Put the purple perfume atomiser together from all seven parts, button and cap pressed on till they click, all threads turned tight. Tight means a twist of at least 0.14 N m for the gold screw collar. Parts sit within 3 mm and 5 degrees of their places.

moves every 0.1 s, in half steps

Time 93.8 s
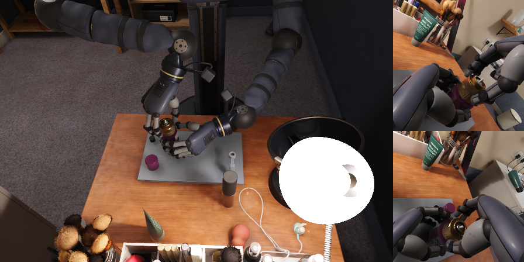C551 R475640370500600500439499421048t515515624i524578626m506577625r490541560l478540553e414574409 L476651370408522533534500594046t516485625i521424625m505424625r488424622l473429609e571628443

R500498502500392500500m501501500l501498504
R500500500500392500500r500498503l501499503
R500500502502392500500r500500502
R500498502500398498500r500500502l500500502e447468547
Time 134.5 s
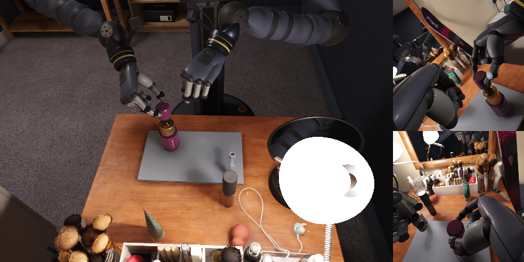C551 R474623371569570481473500404019t513523624i516569625m506545563r490543556l478542551e381569445 L492619372474594478552533579000t521456580i517452624m506456575r490460566l478461559e592605424

Rt503516496
R502500501
hold
hold
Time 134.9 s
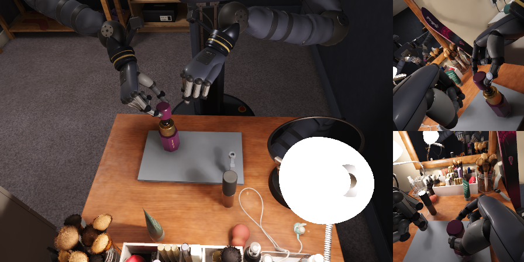C551 R474623372569570481473500404019t514523624i516569625m506545563r490543556l478542551e381569445 L492619372474594478552533579000t521456580i517452625m506456575r490460566l478461559e592605424

R500510500501500498500
R500522500503500495500
R500530500
R500530500
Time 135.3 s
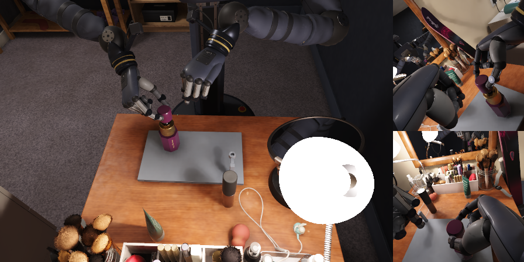C551 R474627372570569482473502404019t514523624i516569625m507545563r490543556l478542551e382571444 L492619372474594478552533579000t521456580i517452625m506456575r490460566l478461559e592605424

R500524500
R500516500
R500510500
R500508502
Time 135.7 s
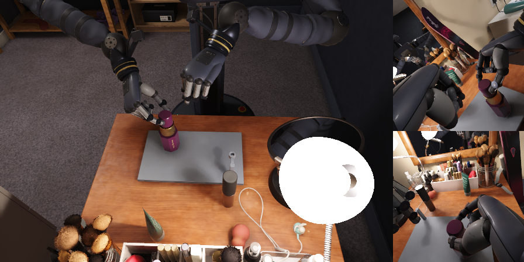C551 R474631372570569482473502404019t514523624i516569625m506545563r490543556l478542551e382573444 L492619372474594478552533579000t521456580i517452625m506456575r490460566l478461559e592605424

R500506502
hold
hold
Rt502512498i501487497
Rt500504499i500496499
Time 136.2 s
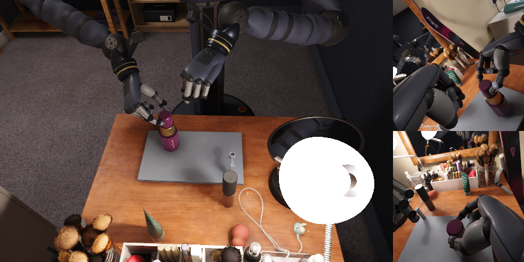C551 R474632372570569481473501404019t515523624i516569625m506545563r490543556l478542551e382573444 L492619372474594478552533579000t521456580i517452625m506456575r490460566l478461559e592605424

Rt500499500i500501500
Rt500498500i501502500
Rt500497500i500503500
Rt500497500i500503500
